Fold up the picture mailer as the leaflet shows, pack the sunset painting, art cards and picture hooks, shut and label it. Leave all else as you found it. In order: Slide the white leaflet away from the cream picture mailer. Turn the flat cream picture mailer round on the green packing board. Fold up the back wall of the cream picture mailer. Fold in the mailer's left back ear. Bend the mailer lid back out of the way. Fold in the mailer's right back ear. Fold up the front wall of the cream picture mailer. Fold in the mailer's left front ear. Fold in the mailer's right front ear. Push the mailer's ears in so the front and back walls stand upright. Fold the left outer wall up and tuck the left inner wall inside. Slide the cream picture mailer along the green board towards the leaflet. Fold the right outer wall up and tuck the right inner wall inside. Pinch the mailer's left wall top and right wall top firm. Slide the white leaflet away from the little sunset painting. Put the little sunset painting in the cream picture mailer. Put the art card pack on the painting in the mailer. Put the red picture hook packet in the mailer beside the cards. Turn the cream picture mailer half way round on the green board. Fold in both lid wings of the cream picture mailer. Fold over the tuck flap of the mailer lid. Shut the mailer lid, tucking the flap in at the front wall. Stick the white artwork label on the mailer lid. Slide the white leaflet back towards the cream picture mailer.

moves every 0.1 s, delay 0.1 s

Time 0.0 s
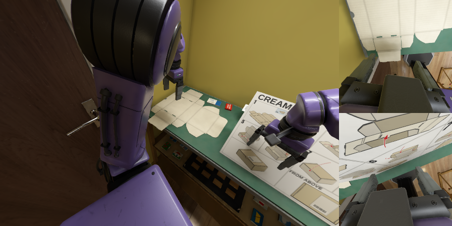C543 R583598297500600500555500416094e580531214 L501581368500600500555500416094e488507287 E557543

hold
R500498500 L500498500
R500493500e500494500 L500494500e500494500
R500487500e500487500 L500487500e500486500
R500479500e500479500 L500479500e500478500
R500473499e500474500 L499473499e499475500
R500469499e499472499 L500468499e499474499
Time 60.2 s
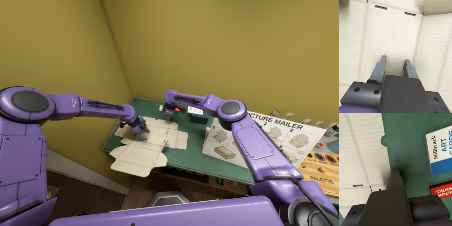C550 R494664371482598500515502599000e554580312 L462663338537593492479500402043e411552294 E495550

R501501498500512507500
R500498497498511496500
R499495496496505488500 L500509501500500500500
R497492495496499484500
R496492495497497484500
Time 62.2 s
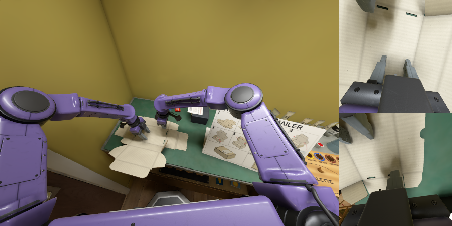C550 R490655347500600500521500598000e555562312 L462663337537593492479500402043e411552294 E495550

R515496521505500499500
R515496521
hold
hold
hold
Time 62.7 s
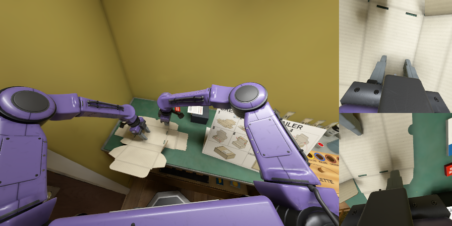C550 R494653353501600505521495598000e557562312 L462663337537593492479500402043e411552294 E495550

hold
R516504514503500499500
R533507523506500499500
R548510525507500498500e531498498
R549511515505500499500e535498497
R530509496501500499500e525497497
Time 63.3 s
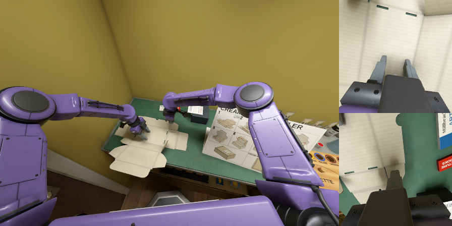C550 R503655358502599511521489597000e563561311 L462663337537593492479500402043e411552294 E495550

R505505480498500500500e512494497
R483500473495500501500
R473498475492500501500
R470497479491500501500
R470497481491500502500
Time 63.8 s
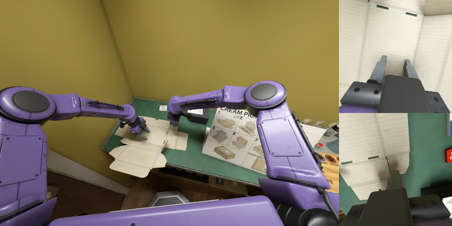C550 R506656351501600508521492597000e568559311 L462663338537593492479500402043e411552294 E495550

R471499486
R471501492
R475503502499500500500
R480504511499500500500e483512502
R486506516
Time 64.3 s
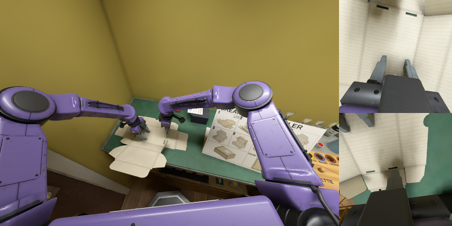C550 R494655345500600501521500598000e559560312 L462663337537593492479500402043e411552294 E495550

R491507516
R497505508
R502502499 L500507502
R506500488 L497500504500500501500
R506499482 L491491508500500503500
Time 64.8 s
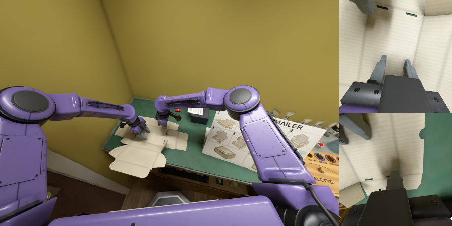C550 R490657348500600500521500598000e555564312 L462663337537593492479500402043e411552293 E495550

R501501477 L474484514502500508500
R495502475500500500510e501494499 L458478517503500512503e506475492
R487505479500500500507 L445476516504500516500
R482507486500500500519 L441475514504500519507
R481510497 L441474507504500520500
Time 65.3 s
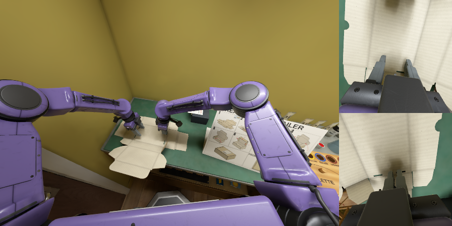C550 R490657339500600500521500598004e557560310 L450657342525597494478500402047e412544290 E495550

R483509503500500500534 L444475497504500519524
R489506504 L455482478503500514500
R494504502500500500503 L468491464502500509513
R498508500 L482498462
R499514500 L490501472500500502503
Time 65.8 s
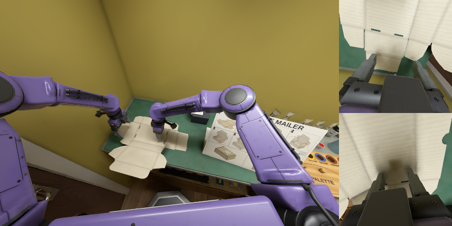C550 R484661338500600500521500598056e551564310 L429648338502600500478500402090e415531282 E495550

R500516501 L496501486
R500514501
R500509501
L501501500
hold
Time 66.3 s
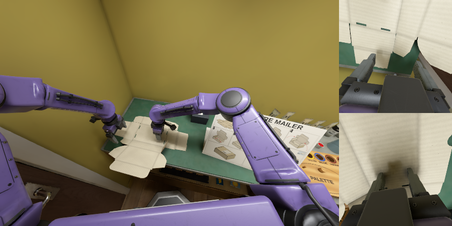C550 R483664339500600500521500598056e549566311 L426648331500600500478500402093e414528280 E495550

hold
hold
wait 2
L499501503
L498502504
hold
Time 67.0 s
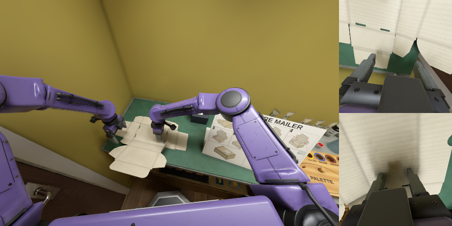C550 R483664339500600500521500598056e549566312 L426648331500600500478500402093e414528280 E495550

hold
hold
R500509500 L499513503500501500500
R500511500 L498526504500502500500
L498536504
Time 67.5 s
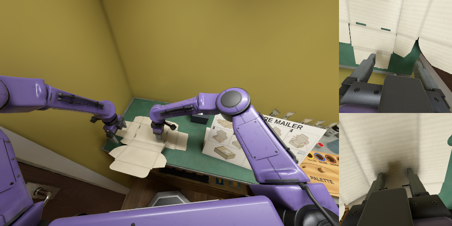C550 R483664339500600500522500598056e549566312 L426650332500600500478500402093e414528281 E495550

L500536504
L502525507
L503512510
L504498515
L505491518
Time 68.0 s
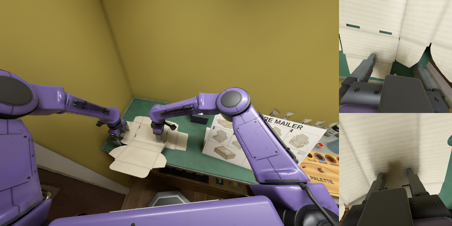C550 R483664339500600500521500598056e549566312 L426661334500600500477500403093e415537288 E495550

L511490525
L518492533500500500500
L526496533
L530497529
L532498523
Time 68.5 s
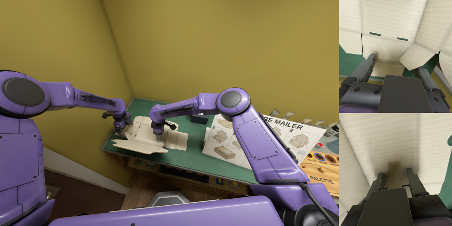C550 R483664340500600500522500598056e549566312 L432656344500600499476499403094e418539290 E495550

L530497519
L528499513
L527501506
L523503497
L518504490
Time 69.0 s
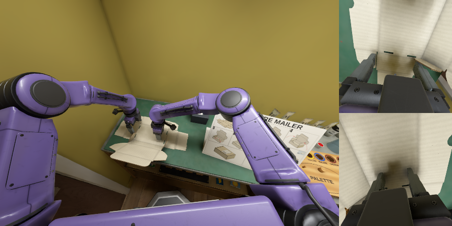C550 R483664339500600500521500598056e549566312 L445656350500600500476500403094e426542293 E495550

L513505487
R500510500 L507506489
R500504500 L494501502
R501497502e505499500 L482496513
R503488508e508496500 L486495513499500497500
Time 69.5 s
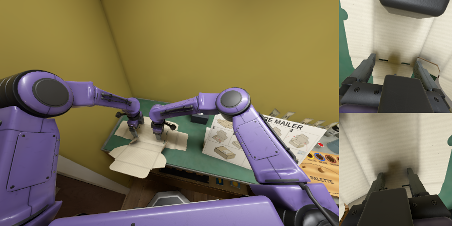C550 R483664339500600500521500598056e549566311 L448656346500600500476500403093e430540293 E495550

R506480517500500501489 L500499503499500495491
R506478531500501505500 L517503491498500491500
R504481544499501509483 L526506484497500488484
R500488557499502513500 L529508480496500486500
R497495562498503515484 L528510480496500485492
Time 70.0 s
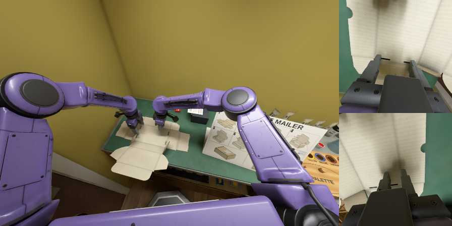C550 R485657351494600499522502597028e553566312 L451656345511599497476500403069e423542292 E495550

R495503560499503515500e491539500 L525509481497500486500e486507500
R496508553499502513488 L520509482497500487495e482511500
R498512536500502509500 L514507486498500491500e485510500
R500513521 L508504492499500494500e488508500
R500510508 L504506497e495507502
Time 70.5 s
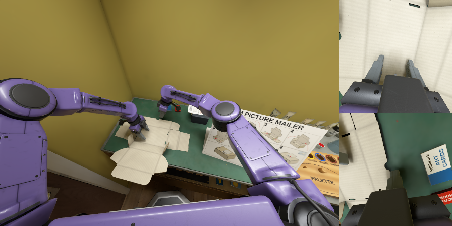C550 R484658372475597497525509597000e548580311 L461660337529596493476500403055e416545292 E495550

L502512498
L501516499
L500517500
L499513500
hold
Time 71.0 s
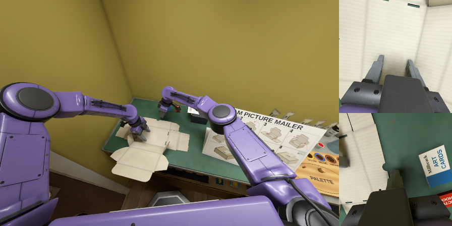C550 R484660374475597498525508596000e546584311 L461663337530595493476500403055e415549294 E495550

hold
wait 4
R499502503
hold
hold
R499502503
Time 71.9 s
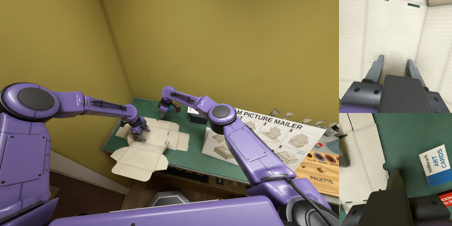C550 R484660374475597499525508596000e546584311 L461663338530595493476500403055e415549294 E495550

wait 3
R501506501499499500500
R502509499498499500500
R504512499498499499500
R503511498498499499500
R501508495
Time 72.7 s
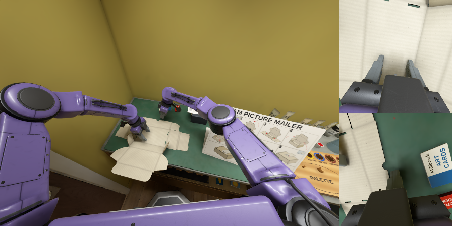C550 R485662374475597497524509597000e546585311 L461663338530595493476500403055e415549294 E495550

R498504493
R498500494
R499497496
R499495497499500499500
R500493497498499497500
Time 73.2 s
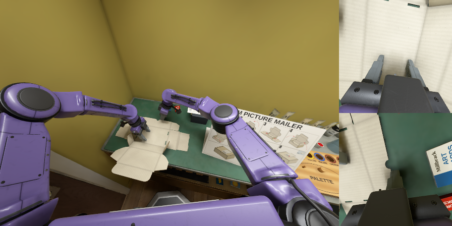C550 R485663371475597497524509597000e548583312 L461663338530595493476500403055e415549294 E495550

R502492495498500495500
R505492492499500492500
R510492489500500490500
R515492487500500488500
R520493484501500488500
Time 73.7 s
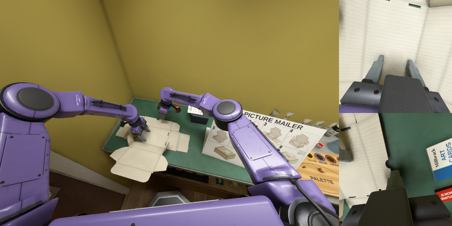C550 R486659369482598497525507597000e550578312 L462663337530595493475500403055e415549294 E495550

R521493487502501489500
R516497491
R508499496500500496500
R502501501 L500513501
hold
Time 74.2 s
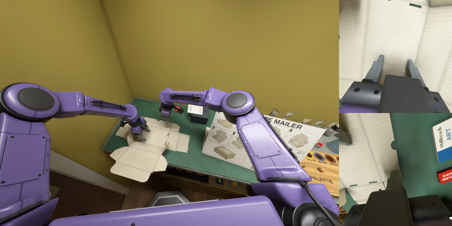C550 R493656363495600500526501597000e554570313 L461663338530595493476500403055e415549295 E495550

hold
hold
hold
R499502499498499499500
R499503495497498499527
R498505490494496499500e501506500
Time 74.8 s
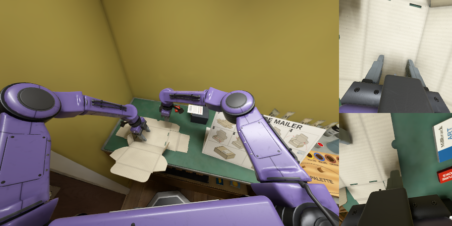C550 R493656362497600499525502597000e554570313 L461663338530595493476500403055e415549295 E495550

R498507488493495499540
R498510488491496500540
R498512491492498500540
R499511495494499500524
R499509499497500500504
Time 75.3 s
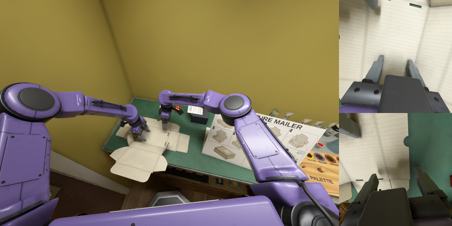C550 R493659356497599488520512597091e553573313 L461663338530595493476500403055e415549295 E495550

R499508501
R499510501499500500500
R499511502
R499511502
R499508500
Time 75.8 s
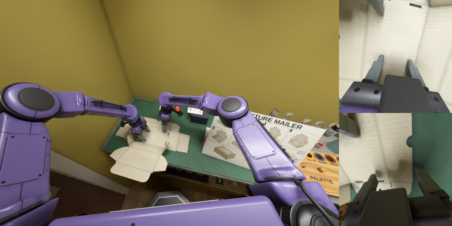C550 R493662355497599487520514597094e552575313 L461663338530595493476500403055e415549295 E495550

R498505498
R498503497
R498502497
hold
R499502500499500501500
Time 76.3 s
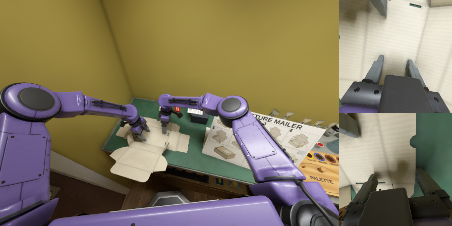C550 R492663354497599487520513597094e553575313 L461663338530595493476500403055e415549295 E495550

R499502500501500508500
R500501500502500515500
R500500500503499521500
R500499500503500521500e545508497
R497500500502506515500
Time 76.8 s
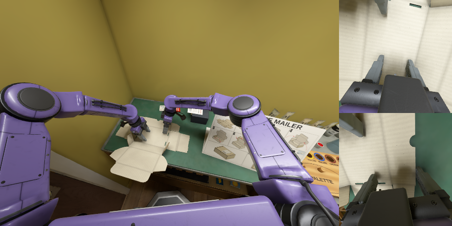C550 R492663354480598491517512598094e562574313 L461663337530595493476500403055e415549294 E495550

R495500500500512507500
R495497500495510499500
R496494500491504493500
R497492499488499490500
R497492498489498489500
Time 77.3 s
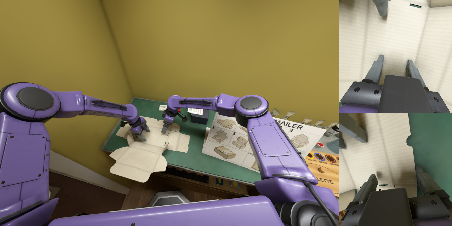C550 R492661353475596490527517595094e567574312 L461663337530595493475500403055e415549294 E495550

R496494498492499492500
hold
R497500500
hold
hold
R498497498499499498500
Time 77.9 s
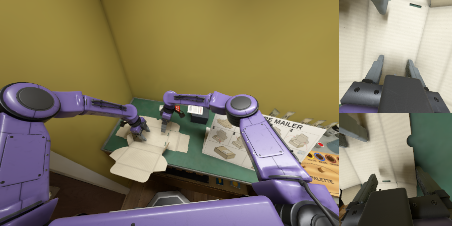C550 R491659353484597482527522594094e559574313 L461663337530595493476500403055e415549294 E495550

R500493495498498495500
R501490492499496492500
R503489490500495491496
R503490489503497492500
R502492488506499495493
